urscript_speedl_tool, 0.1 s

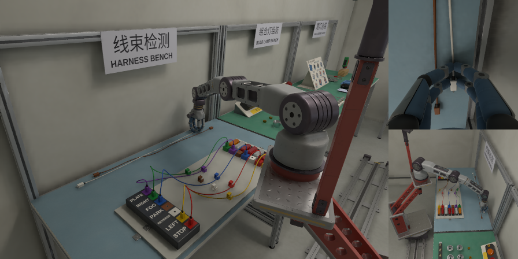R 34 710 1448, -6 99 9, -74 -10 66, 0, tips 19 -5 147, 18 6 148, -18 13 147, -18 -13 146. Base. Camera 1527, 1 44 90, 100 -3 0

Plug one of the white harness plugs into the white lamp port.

speedl(in_tool([0.000, 0.000, 0.000, 0.00, 0.00, 0.00]), a=5)
rq_move(255)
set_thumb([0.000, 0.094, -0.146])
set_index([0.000, -0.085, -0.235])
set_middle([0.000, -0.096, -0.215])
set_ring([0.000, 0.103, -0.205])
set_base([0.000, 0.000, 0.00])
